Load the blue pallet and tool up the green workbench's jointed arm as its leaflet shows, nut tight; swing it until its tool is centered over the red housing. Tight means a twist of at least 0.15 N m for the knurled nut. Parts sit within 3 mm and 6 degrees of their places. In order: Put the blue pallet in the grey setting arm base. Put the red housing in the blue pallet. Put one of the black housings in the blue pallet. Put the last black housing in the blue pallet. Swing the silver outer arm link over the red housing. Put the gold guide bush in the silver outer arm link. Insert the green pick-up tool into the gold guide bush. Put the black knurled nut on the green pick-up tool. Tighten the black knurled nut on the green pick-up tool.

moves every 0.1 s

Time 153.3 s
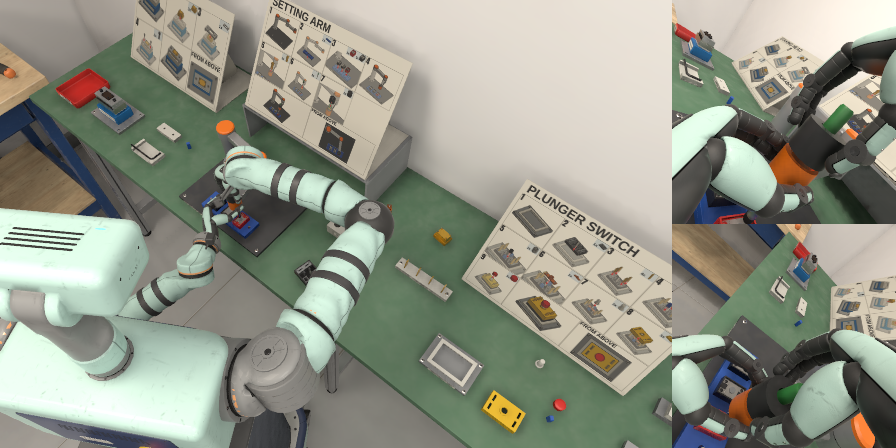C558 R436735423501600500430501571042t513512604i520566606m505567606e514686368 L437745423575509565565500424025t512481605i519443605m505443605e359760340

R500498499500447501500
R500498499500447501500
R500498499500447501500
R500498498500447501500
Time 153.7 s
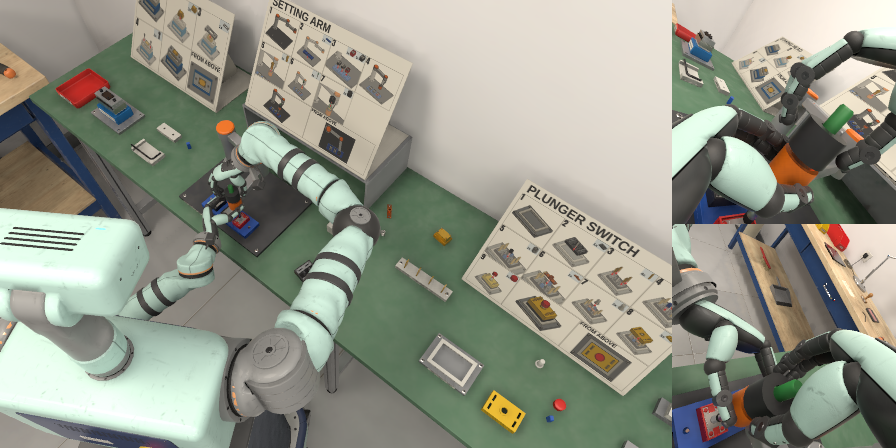C558 R436735423500600500400500500041t513512604i520566606m505567606e509693370 L437745423575509565566500424025t512481605i519443605m505443605e359760340

R500499498499447500500
R500498498500450500500
R499498498500469500500
R500498497500489500500 Lt499469487i499518494
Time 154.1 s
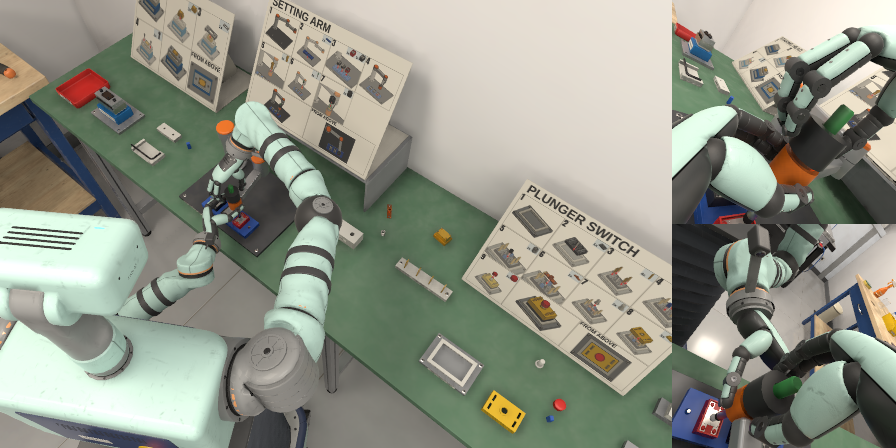C558 R436735423499600500416499446041t513512604i520566606m505567606e491693376 L437745423575509565565500424025t512481605i519443605m505443605e360760340

R501498497
hold
Rt500503500i500497500m500497500
Rt500505500i500495500m500494500
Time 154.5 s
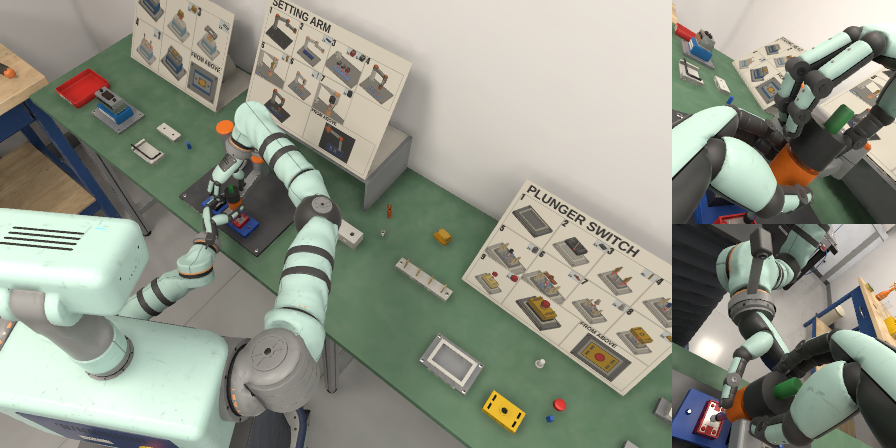C558 R436735423499600500417499445041t513512604i520566606m505566606e491693376 L437745423575509565566500424025t512481604i520443605m505443605e360760340

Ri500494500
Rt500504500i500494500m500494500
Rt500499500i500494500m500494500
Ri500494500m500494500
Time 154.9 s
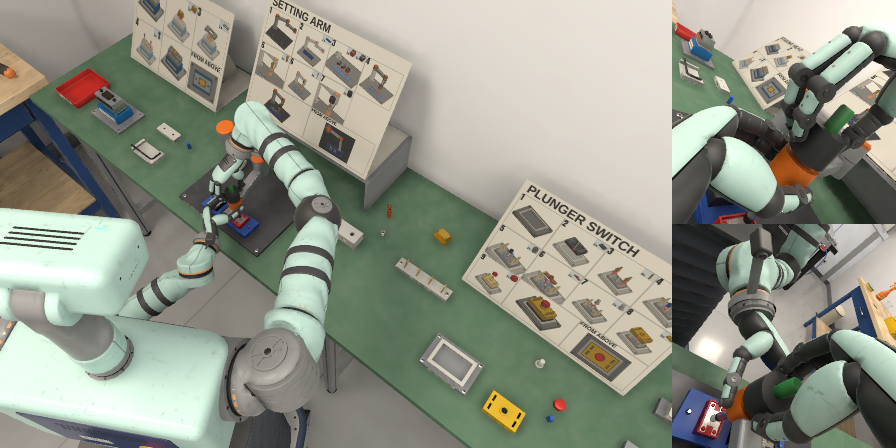C558 R436735423499600500417500445031t513515605i520559606m505558606e491693376 L437745423575509565565500424025t512481604i520443605m505443605e360760340

Ri500499500m500494500
Rt500502500i500497499m500499499
Rt501515498i499492498m500495498
Rt502526493i498486496m500490495
R501498498500504500500
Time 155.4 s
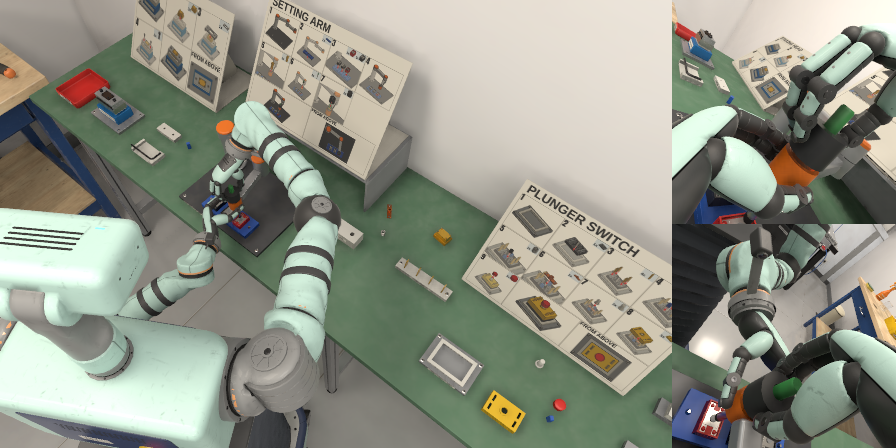C558 R436735423500600500416500446027t512517604i520558606m505555605e491693376 L437745423575509565565500424025t512481604i520443605m505443605e360760340

R501498498500522500500i498485496m499488496
R501498498500542500500t504524493i498484495m499488495
R502498498500551500500e546499485
R501498498500553500500t504528491i497484495m500488495 Lt500469488i498517495
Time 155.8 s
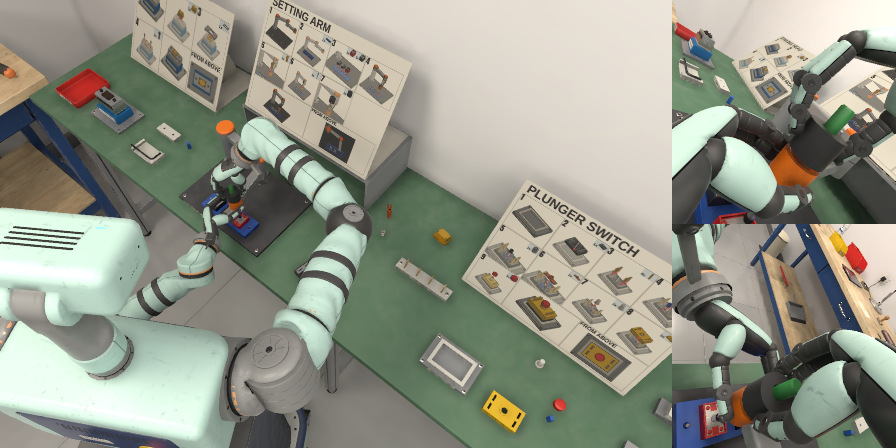C558 R436735424501600500400501505026t512517604i521557605m505554605e505694372 L437745423575509565565500424025t512481604i520443605m505443605e359760340

R500499498500553501500t505531489i497483494m500487494
R499499498501552501500t505533488i497482494m500487494
R499498497500552501500
R498498497500552501500
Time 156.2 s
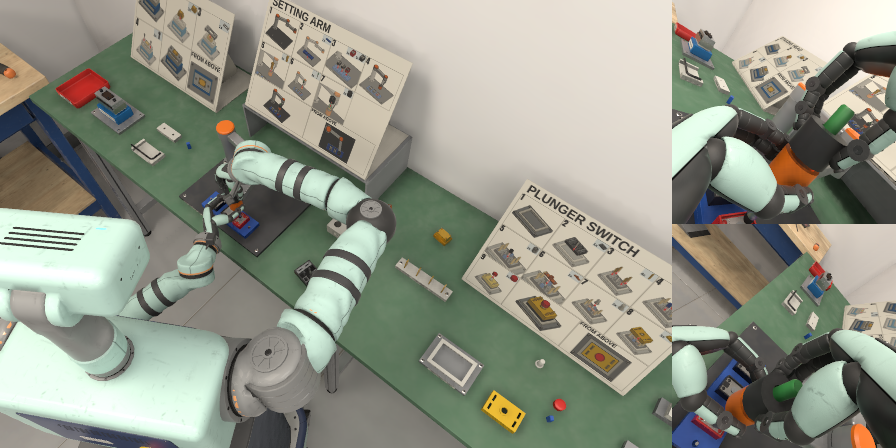C558 R437735424501600499433501574025t510517604i520556605m505554605e515684368 L437745423575509565565500424025t512481604i521443606m505443605e359759340

R498499497500553501500
R498499498500553501500
R497498498500553500500
R497498499501553499500t509533488m500486494
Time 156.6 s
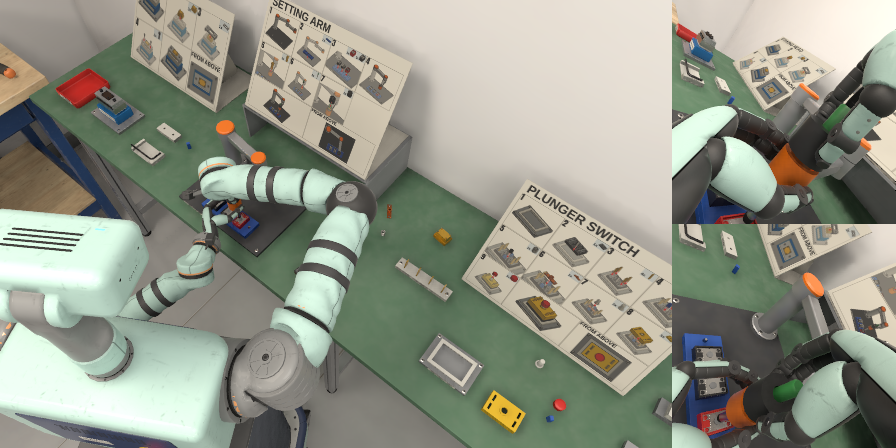C558 R437735423499600499507501600025t509517604i520556605m505554605e506676372 L437745423575509565566500425025t512481604i521443606m505443605e359760339

R498498499501553499500
R498498499501549500500
R498498500501530500500
R498498500500511499500
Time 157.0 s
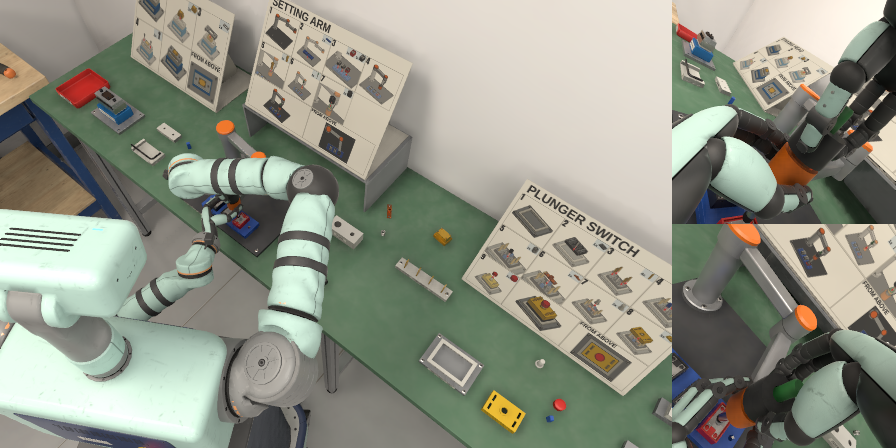C558 R437735423500600500559500580025t509517604i520556605m505554605e490669375 L436745423575509565566500425025t512480604i521442606m505443605e359759340

Lt501470489i497518494
Rt510533488
Rt508526492i498487496m500489495
Rt503509499i499495499m500496499
R499498500501501501500t500499500i500501500m500501500
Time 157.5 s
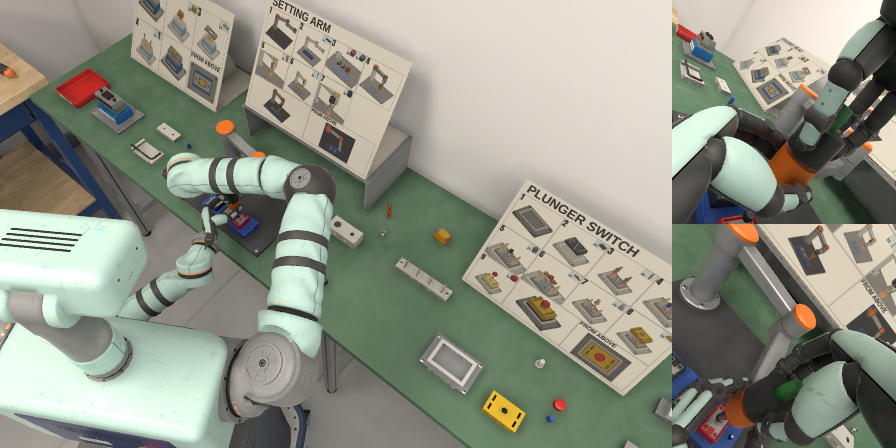C558 R437735423500600500560500580027t509516605i521557606m505555605e488669376 L436745423575509565566500425024t512480604i520442606m505443605e359759340

Rt500499500
R500498499500500500500t501499500i500502500m500502500
Rt501499500i500503500m500502500
R500499499500496500500t502497500i500506500m500506500
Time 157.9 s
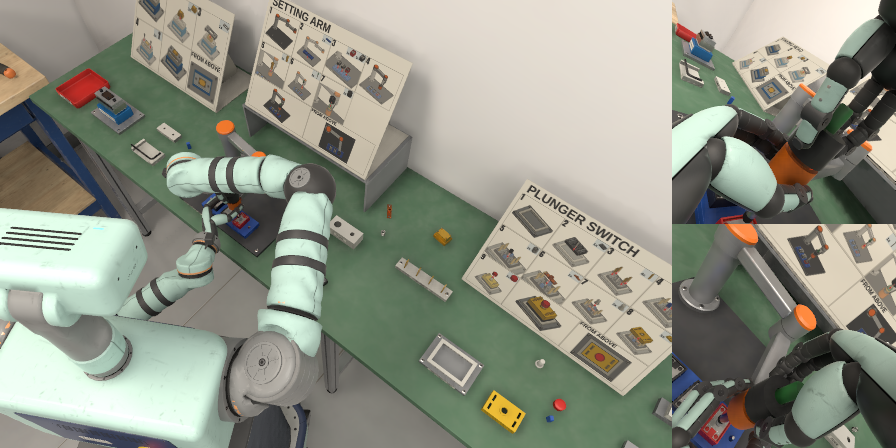C558 R437735424500600500560500580032t509513604i521559606m505558606e488669376 L437745423575509565566500425025t512480604i520442606m505443605e359759340

R500499499500477500500t503495499i500508499m500511499
R500499498500456500500t503497500i500506500m500510499
R502498497500446501500t502500500m500505500
R503498498500444501500
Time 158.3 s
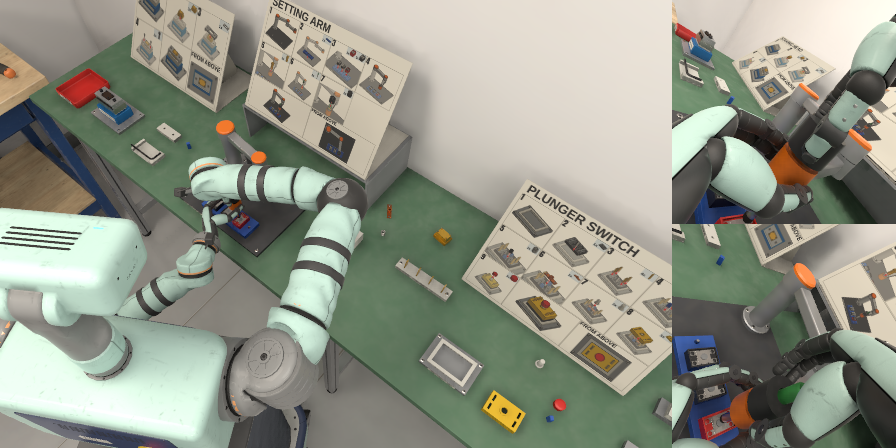C558 R436735423501600499499501600044t512510604i521566606m505568605e503676373 L437745423575509565565500424025t512480604i520442605m505443605e359759340

R502498498501445501500t501502500i499500500
R500498498501445501500m500499500
R500498499500445501500
R500498499500449501500
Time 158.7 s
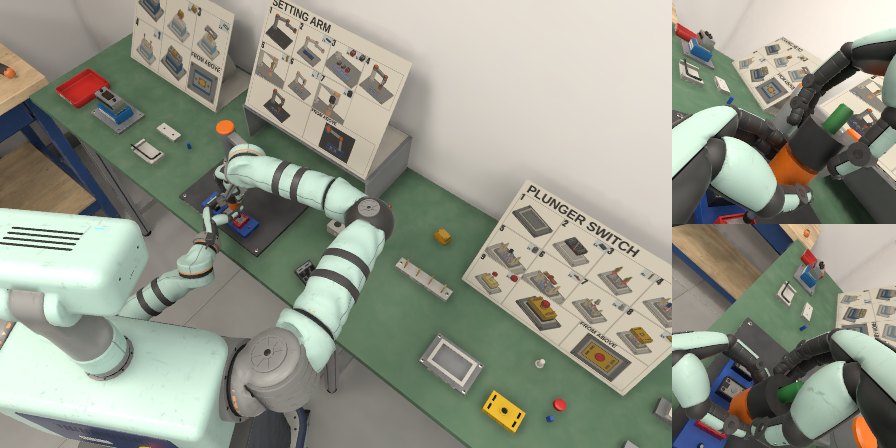C558 R436735423502600500426501567042t512512604i520566605m505567605e514684368 L437745423575509565566500424025t512480604i520442605m505443605e359759340

R500497500501468502500
R500497499500488502500
hold
R500499498
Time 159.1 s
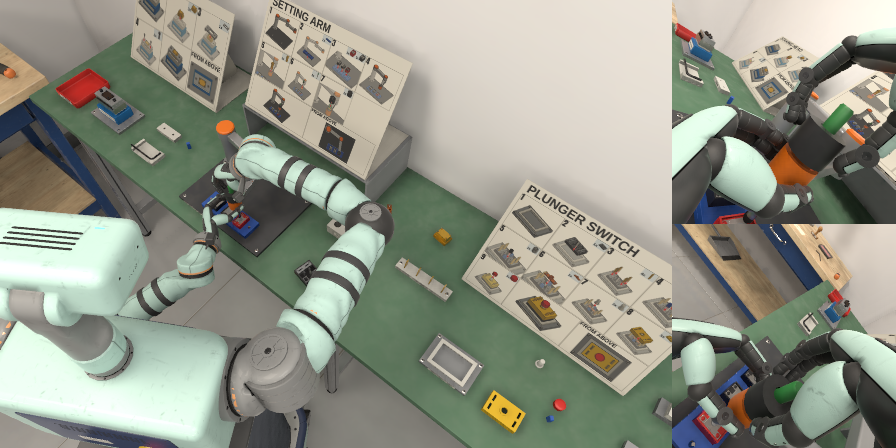C558 R436735423500600500414500552042t512512604i520566605m505567605e515687368 L437745423575509565566500424025t512480604i520442605m505443605e359759340

Rt500503500i500497500m500497500
Rt500505500i500495500m500495500
hold
Rt500499500i500495500m500495500
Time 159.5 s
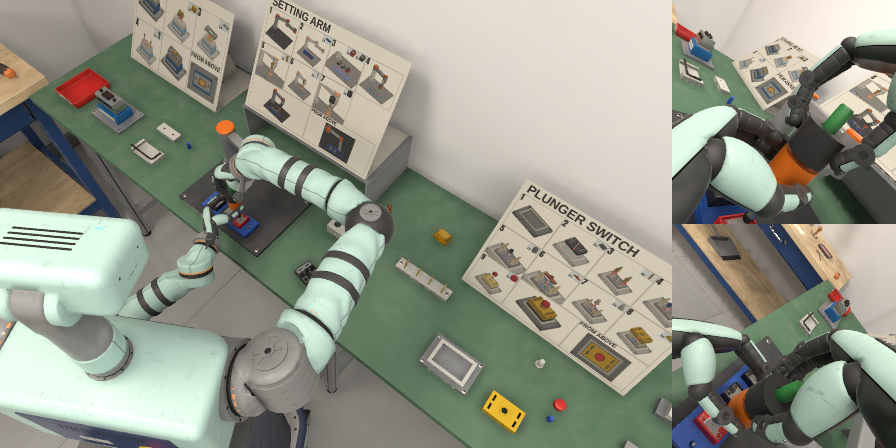C558 R436735423500600500414500552035t513514604i520562605m505563605e515687368 L437745423575509565566500424025t512480604i520442605m505443605e359759340

Rt500499500i500495500m500495500
Ri500495500m500495500 Lt502469488
Ri500494500m500495500
Ri500494500m500495500
Rt500502500i500499500m500499500
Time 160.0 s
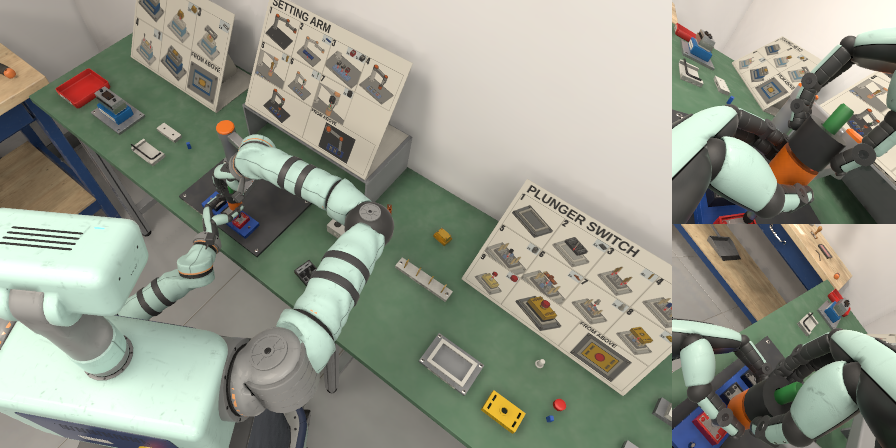C558 R436735423500600500414500552031t512513604i520556606m505556606e515687368 L437745423575509565566500424025t512480604i520442605m505443605e360759340

Rt501514498i499494498m500495498
Rt502526494i498489496m500490495
Rt503533489i498484494m500485493
R501498498501503500500
R502498499500518500500t503532489i498482494m499484493
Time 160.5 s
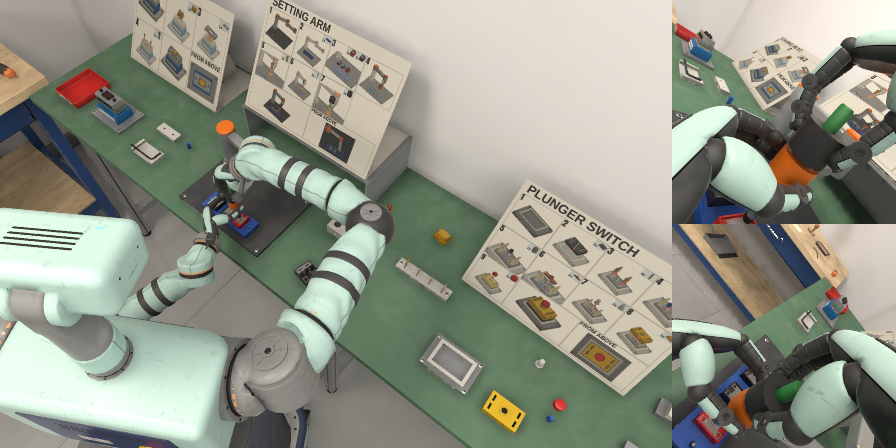C558 R436735423500600500418500557026t513516604i520556605m506556605e515687368 L437745423575509565566500424025t512480604i520442605m505443605e359759340

R502498499500533500500
R502498499500540500500
R502498499500542500500
R501499499500543500500
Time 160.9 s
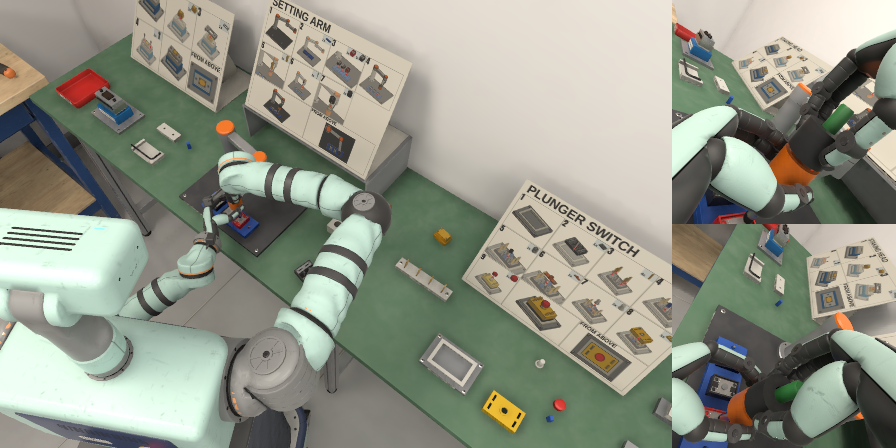C558 R437735424500600500464500593026t512516604i521555606m504555605e513680369 L437745423575509565565500424025t512481604i520442605m505443605e360759340

R501498498500540500500
R500498499501525500500
R500498499
hold
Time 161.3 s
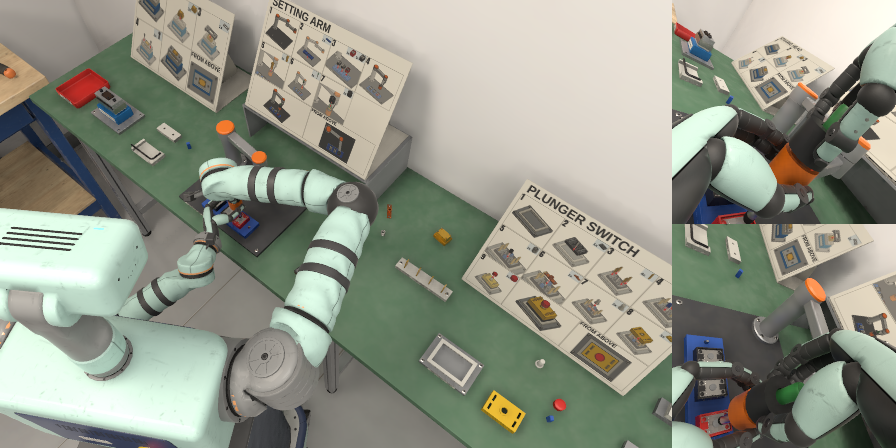C558 R437735424500600501493499600025t509516604i521554605m504555605e507676371 L437745423575509565565500424025t512481604i520442605m505443605e360759340

Rt508532489
Rt507525493i497487495m500488495
Rt502509499i499496499m500496499
R501498498499501500500t500499500i500501500m500501500
Rt500499500i500501500m500501500
R500499498500500500500t500498500i500502500m500502500
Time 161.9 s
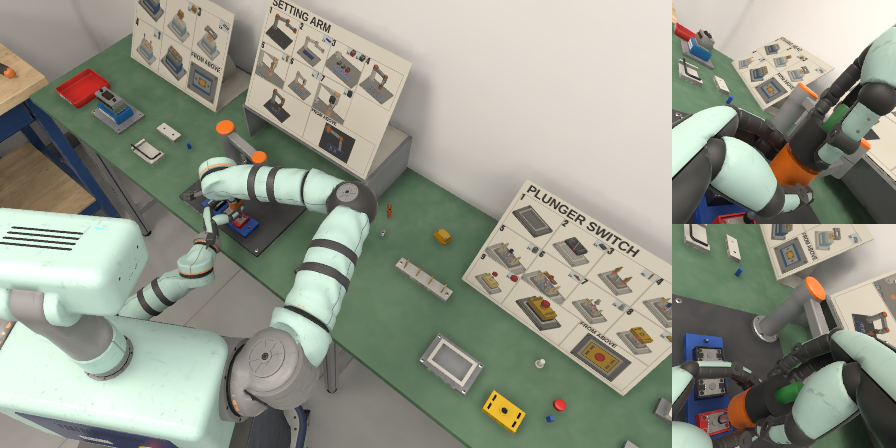C558 R437735424500600500494500600029t509514604i522556606m504557605e507676371 L437745423575509565565500424025t512481605i520442605m505443605e360759340

Rt500498500i500502500m500502500
R500498498500497501500t501496500i499507500m500506500
R500498498500478501500t502495500i500511499m500508500
R500499498500458500500t503498500i499508500m501507500
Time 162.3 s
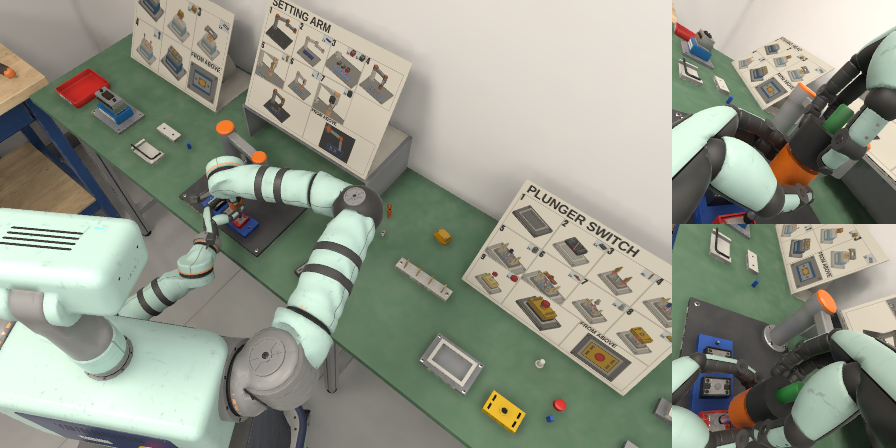C558 R437735423500600500480500598038t509511604i521563606m504562605e509678370 L437745423575509565565500424025t512481605i520442605m505443605e360759340

R501499498500449500500t503500500
R500497499500451501500t502502500i499500500
R499497500501470501500
hold
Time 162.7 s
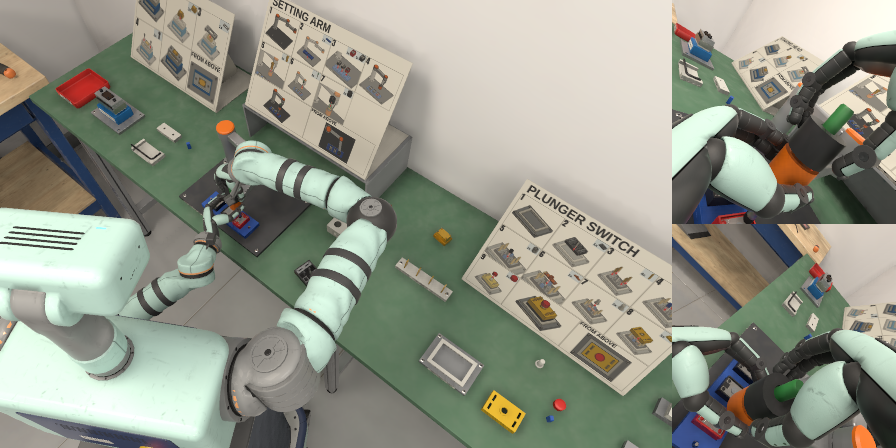C558 R437735424500600500425500566042t512512604i520566605m505566605e515683368 L437745423575509565566500424025t512481604i520442605m505443605e360759340

R499498498500498501500t501501500
hold
hold
Rt500503500i500497500m500497500
Rt500505500i500495500m500495500
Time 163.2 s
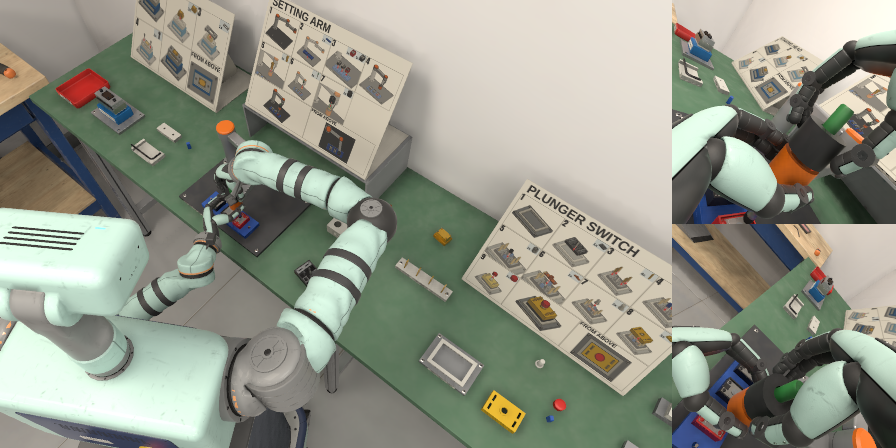C558 R437735423500600500425500566040t513512604i520566605m505566605e515683367 L437745423575509565565500424025t512481604i520442605m505443605e360759340

Rm500495500
Rt500499500i500495500m500495500
Rt500499500i500495500m500495500
Ri500495500m500495500
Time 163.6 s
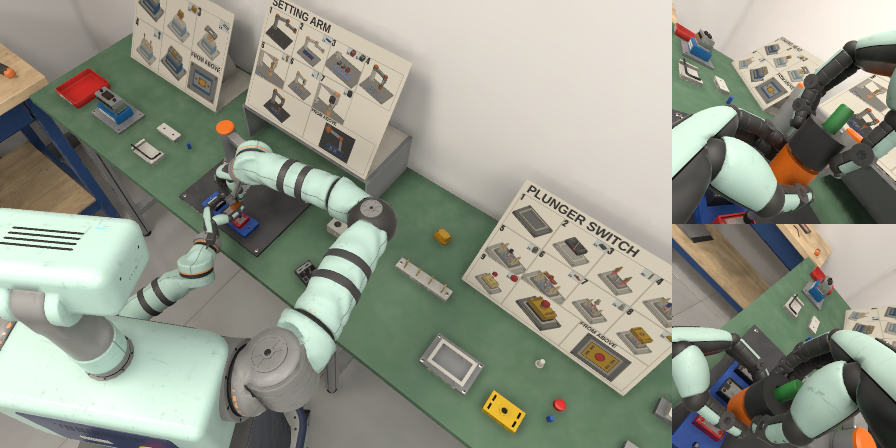C558 R437735423499600500425500566032t513513604i520559605m505559605e515683367 L437745423575509565565500424025t512481604i520442605m505443605e360759340

Ri500495500m500495500
Rt500501500i500499500m500499500
Rt501513498i499494498m500494497
Rt502525494i498489496m500489495
R501498498500503500500t503533489i498484494m499485493
R502498498500517500500t503531490i498485495
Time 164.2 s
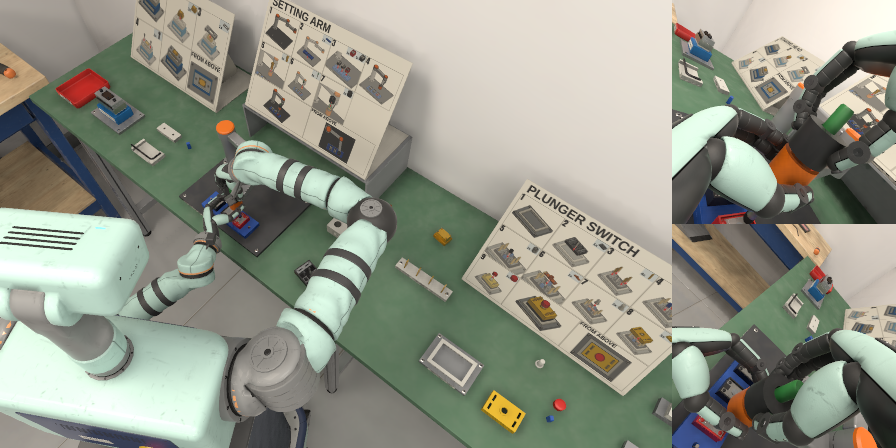C558 R437735423499600500426500567027t512516604i521556605m505556605e515683367 L437745423575509565565500424025t512481605i520442605m505443605e360759340

R502498498500532499500t503531489i497483494m499484493
R502498499500539499500i496483495
R502498499501538500500t507530490
R502498499501524500500
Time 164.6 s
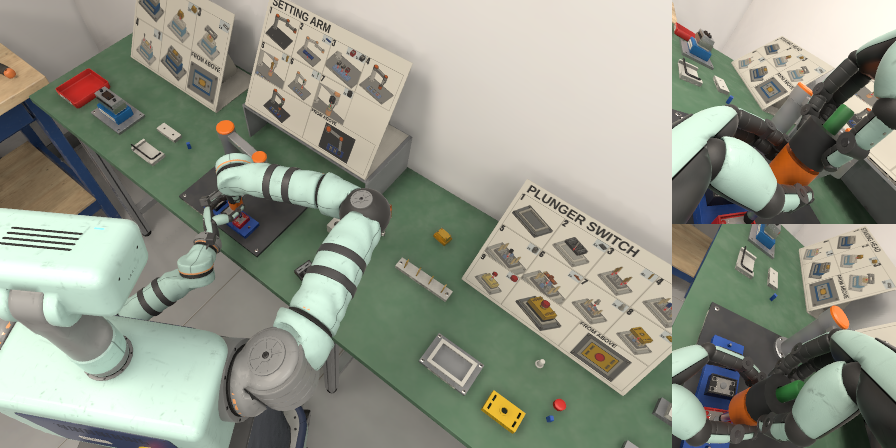C558 R437735423500600500469500595026t509518604i521556605m504556605e511678369 L437745423575509565565500424025t512481605i520442605m505443605e360759340

hold
hold
Rt510531489i497483494
Rt507524494i497487496m500488496
R501498499500501500500t503508499i499496499m500496499
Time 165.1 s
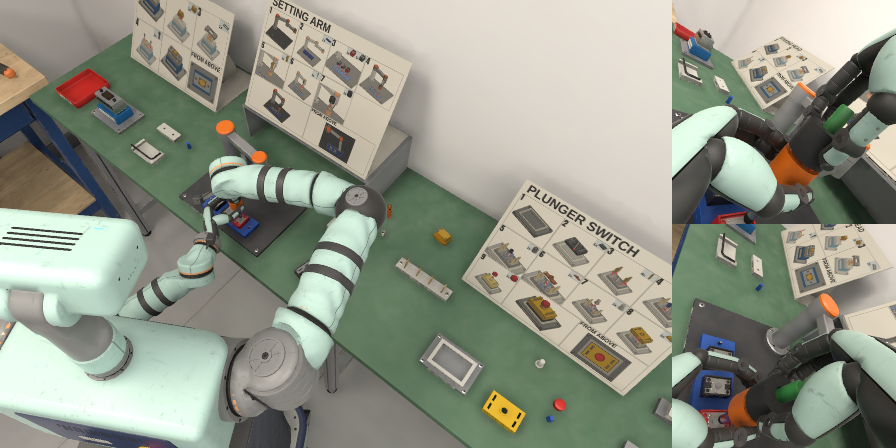C558 R437735423500600500476500597026t509517604i521556605m504556605e510677370 L437745423575509565565500424025t512481605i520442605m505443605e360759340

Rt500499500i499501500m500501500
Rt500499500i500502500m500501500
Rt500499500i500502500m500502500
Rt500499500i500502500m500503500
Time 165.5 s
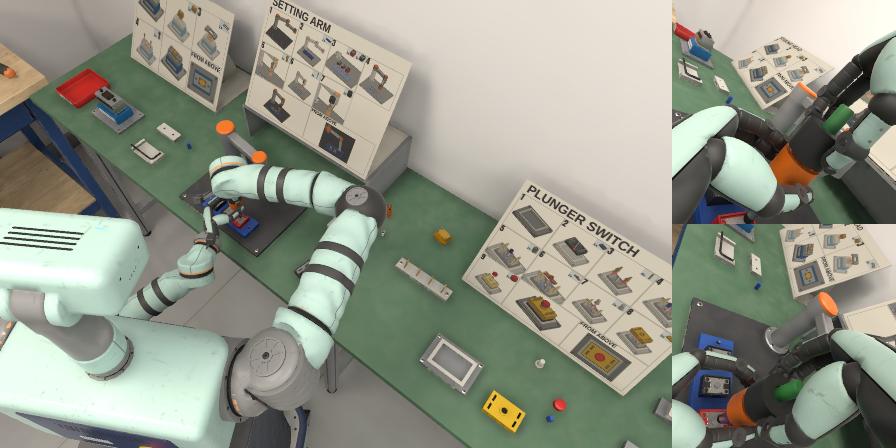C558 R438735424500600500476500597031t508515604i521559606m504558605e510677370 L437745423575509565565500424025t512481605i520442605m505443605e360759340

R500498498500499500500t501496500i499506500m500506500
R500494498500493500500t503491500i499511500m500511500
R500488498500486500500t504489500i499514500m501514500
R500482499500477500500t503493500
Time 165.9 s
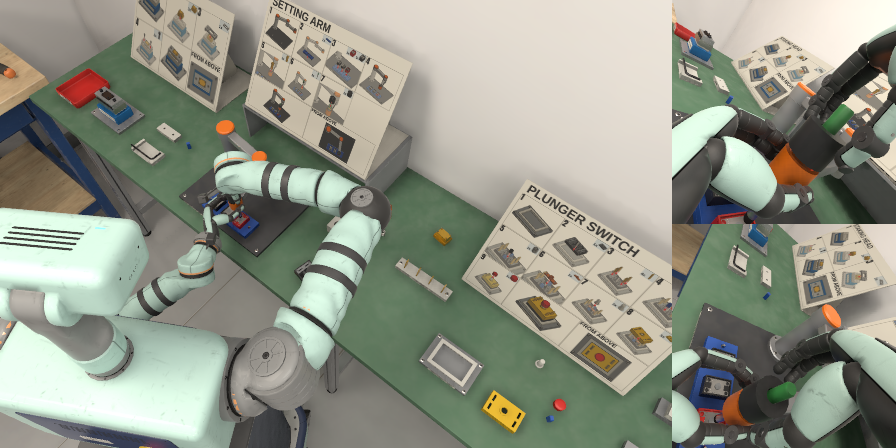C558 R438732423500600500462500592051t511506604i520571606m505570605e512676369 L437745423575509565565500424025t512481605i520442605m505443605e360759340

R500477499500472501500
R501470499500479505500
R502466498499492510500t501500500
R508468495497510516500
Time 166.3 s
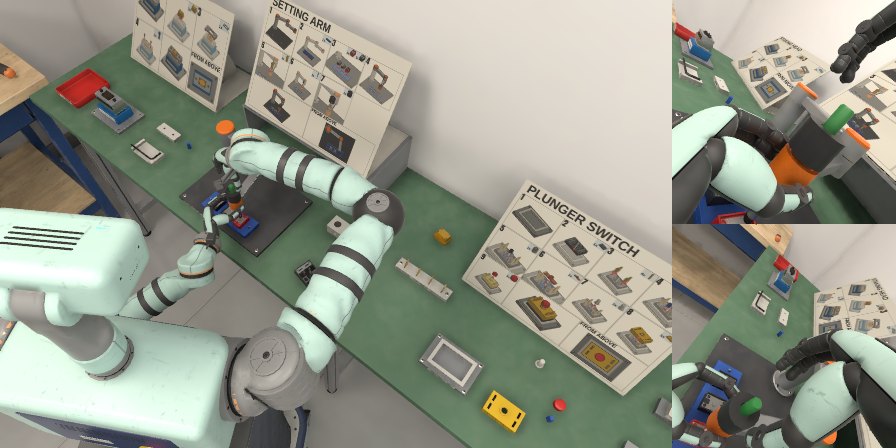C558 R438721423492600499441496581057t512504604i520574606m505574605e518674366 L437745423575509565565500424025t512481605i520442605m505443605e360759340

R515473491494523521500
R526483484494529523500
R535494478494530523500
R537498476494528522500
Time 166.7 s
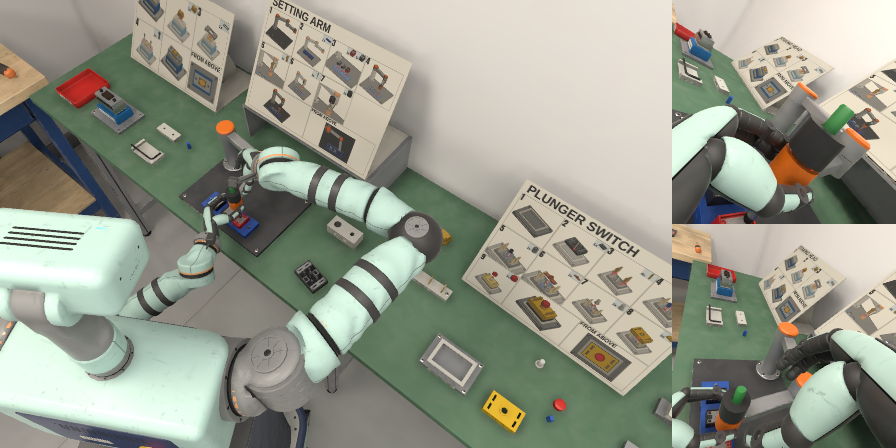C558 R450713416456590502486490598057t513505604i520574606m505574605e532674353 L437745423575509565565500424025t512481605i520442605m505443605e360759340

R535500477494527521500
R529500480495523518500
R523500484496518514500
R516500489497513510500
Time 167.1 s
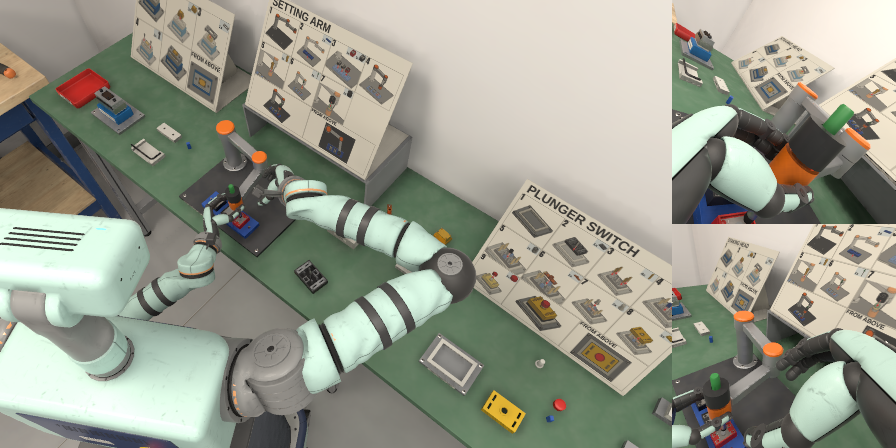C558 R461713409437577514519497598057t513505604i520574606m505574605e544677338 L437745423575509565565500424025t512481605i520442605m505443605e359759340

R510500492498509506500
R504499495498504503500
R500499497499501501500
hold
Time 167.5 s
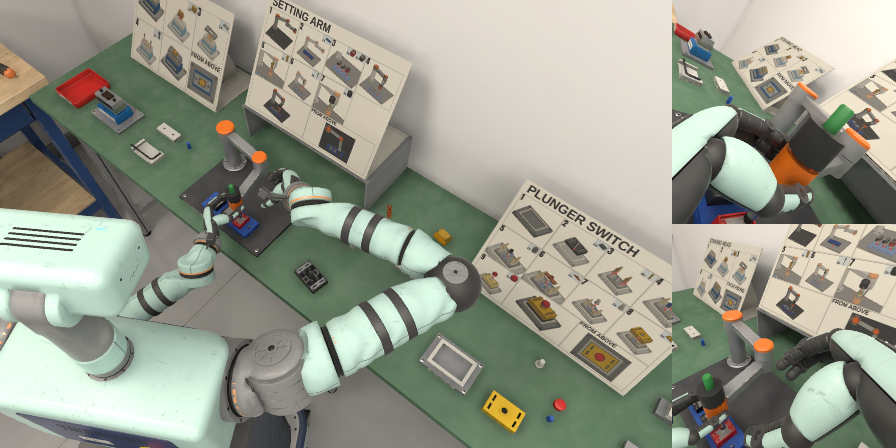C558 R463714408435574517525500597057t513505604i520574606m505574605e546677334 L437745423575509565565500424025t512481605i520442605m505443605e360759340

R499498499
R498498499501499499500t500504500i500499500m500497500
R494498502502494497500t500505500i500497500m500495500
R489498505503488494500i500496500
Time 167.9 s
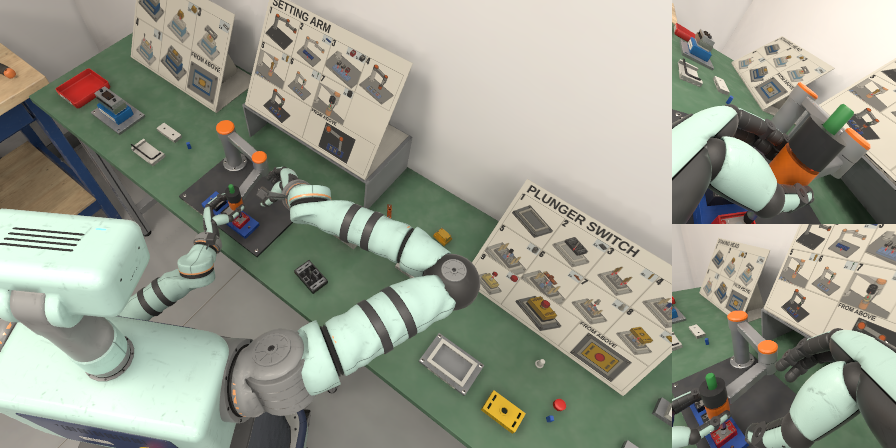C558 R462714409436575515521499598052t513507604i520573606m505572605e545677335 L437745423575509565565500424025t512481605i520442605m505443605e360759340

R483498508505482490500
R477498511506477488500t500503500i499500500
R474497513507474486500t500510499i499497499m500495499
R473497514508472485500t500502500i500499500m500499500
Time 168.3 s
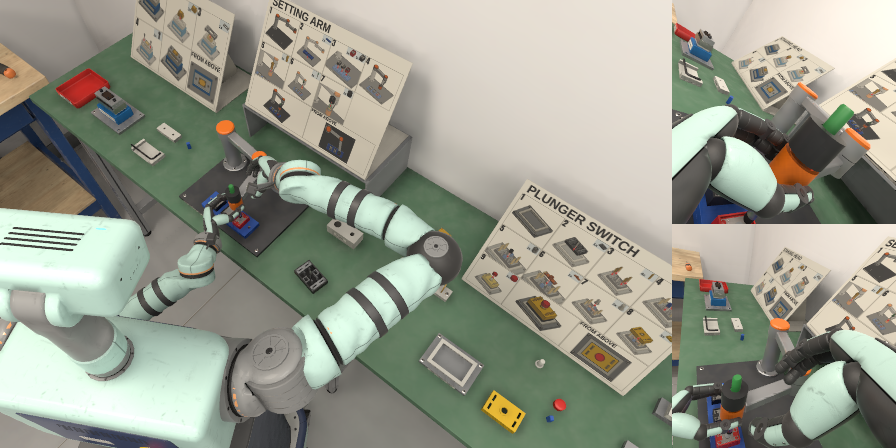C558 R452714414450586500482489598042t513514604i519569605m505567605e539676345 L437745423575509565565500424025t512481605i520442605m505443605e360759340

R472497514508471485500t500498500i500498500m500501500
R472497513508471485500
R473499512509471485500
R475502510509471485500
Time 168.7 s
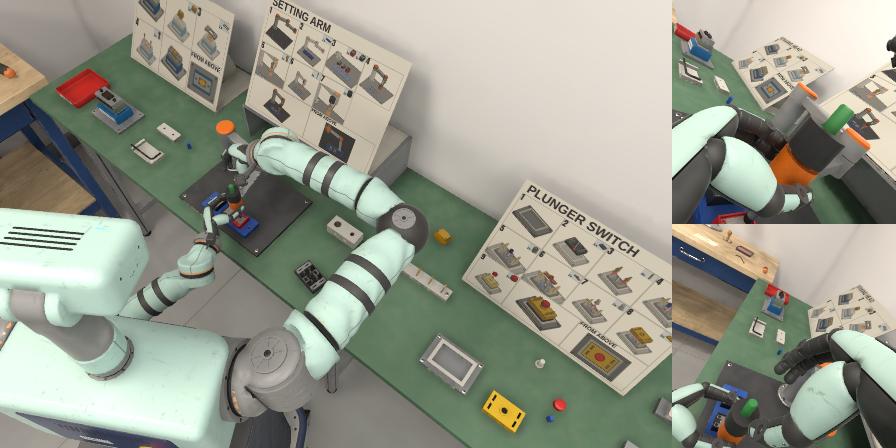C558 R441714421472596494439488578046t513510604i520569606m505569605e528675358 L437745423575509565565500424025t512481605i520442605m505443605e360759340

R481508507508471485500
R487514504508472485500
R493517501508475487500
R497518498506479489500
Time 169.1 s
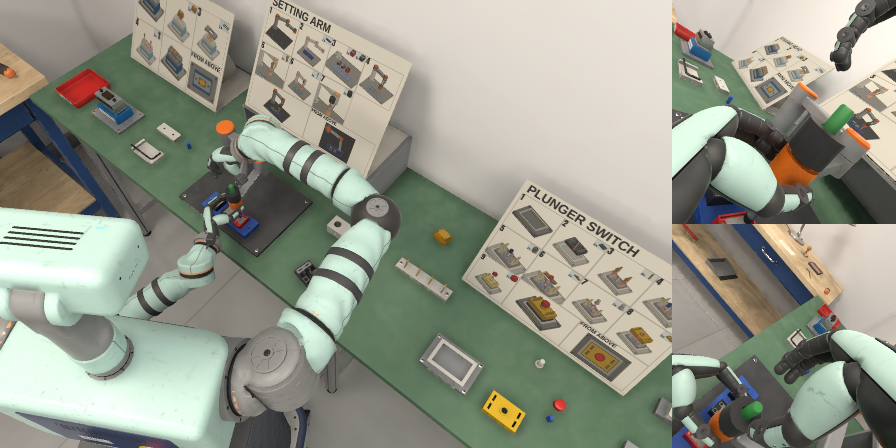C558 R437721423495600497412496547046t513510604i520568606m505569605e517680366 L437745423575509565565500424025t512481605i520442605m505443605e360759340

R499518497504487493500
R500518498503494497500
R501518498
R500518498500500499500
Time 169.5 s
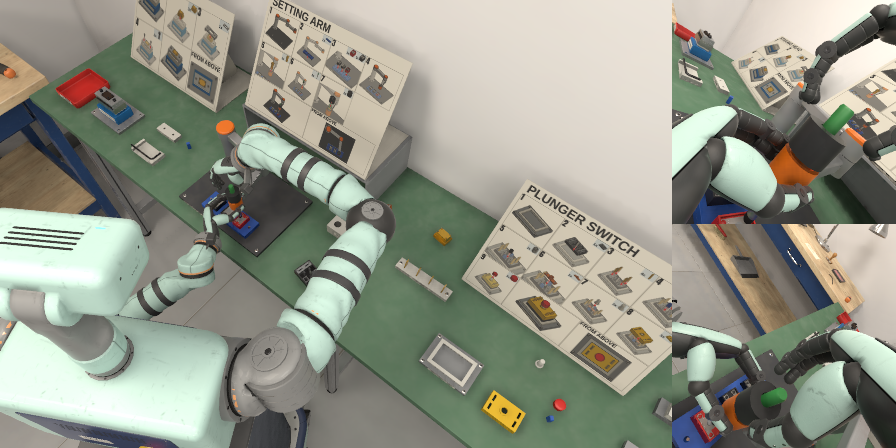C558 R437730423500600500408500538046t513510604i520568606m505569605e515685368 L437745423575509565565500424025t512481605i520442605m505443605e360759340

R499516499
R499512498500500500500
R500505498
hold
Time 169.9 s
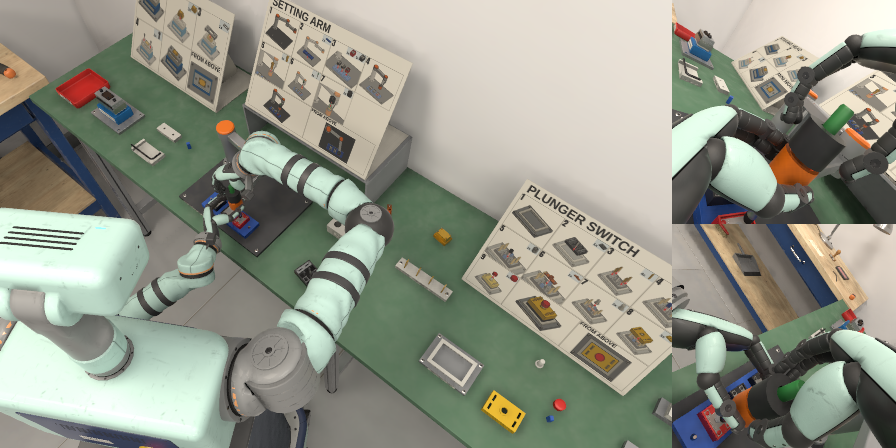C558 R437735423500600500408500538046t513510604i520568606m505569605e514688368 L437745423575509565565500424025t512481605i520442605m505443605e360759340

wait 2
Rt500505500i500495500m500495500
hold
Rt500505500m500495500
Rt500504500i500495500m500495500
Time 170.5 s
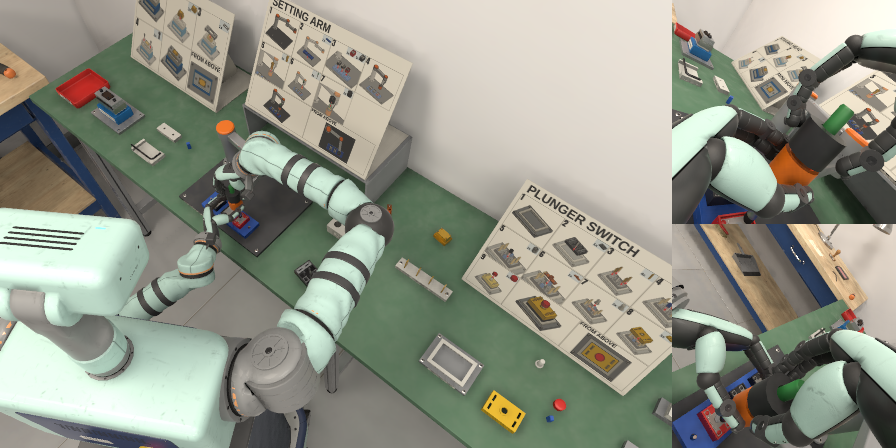C558 R437735423500600500408500538037t513514604i520564606m505564605e514688368 L437745423575509565565500424025t512481605i520442605m505443605e360759340

Rt500504500i500495500m500495500
Ri500494500m500495500
Rt500504500i500494500m500495500
R500499498i500497499m500498499
R500499498t501516496i499492497m500493497
Rt502528491i499486496m499488495
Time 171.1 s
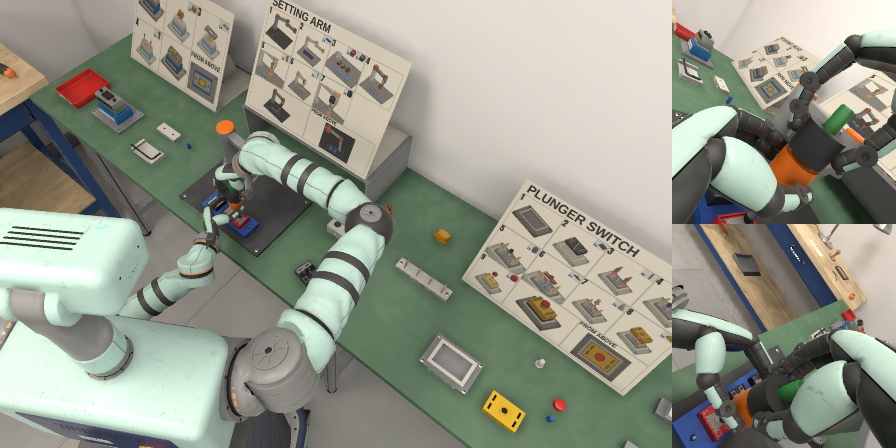C558 R437735423500600500408500538029t513518604i520559605m505560605e514688368 L437745423575509565565500424025t512481605i520442605m505443605e360759340

R500499499500508500500t503531489i498484496m499486495
R499498499500522500500i498483495m499485495 Lt503469488
R499498499500531500500t504524493i498487497m500488497
R500499500501534500500t506525492i498487496m500488496
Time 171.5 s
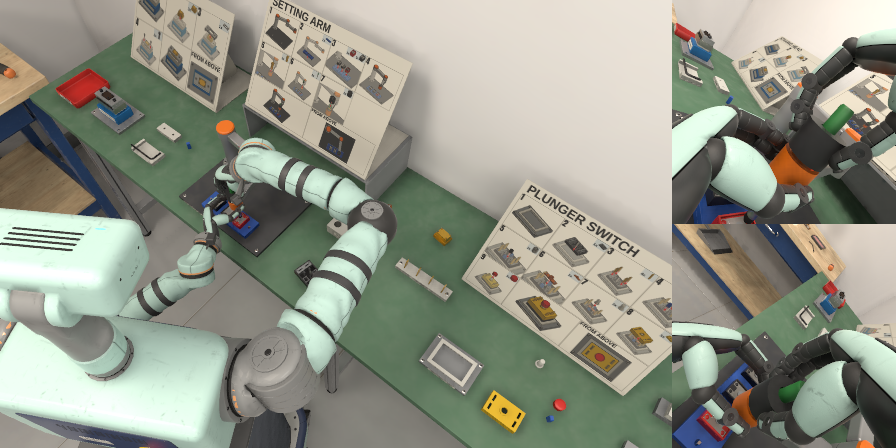C558 R437735422500600499421500562026t508519604i520557605m505559605e516684367 L437745423575509565565500424025t513481605i520442605m505443605e360759340

R501499501501535500500t509528490i498487496m500486495
R501498500500535500500t511531488i497486495m499484493
R502498501500528500500
R502498501501514499500t512530488i497487496m498483493
